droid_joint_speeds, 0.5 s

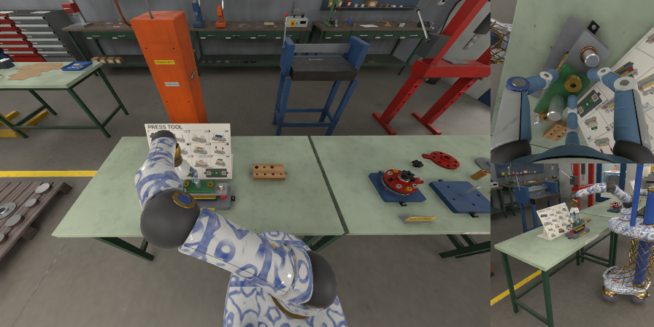R joints -82 55 -58 79 47 72 16, 415 414 992, 0 0 -100, 100 8 0, 52, tips 0 -33 147, 30 17 147, -29 17 147. Torso joints 583. Base. Head 0 50. Camera 17 152 1603, 65 0 -76, 0 -100 0

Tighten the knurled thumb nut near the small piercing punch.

[0.00, -0.03, -0.01, -0.01, -0.02, 0.03, 0.01, 0.64, 0.000, 0.000, 0.000, 0.000, 0.000, 0.000, 0.000, 0.000, 0.000, 0.000, 0.000, 0.000, 0.000, 0.00, 0.00]
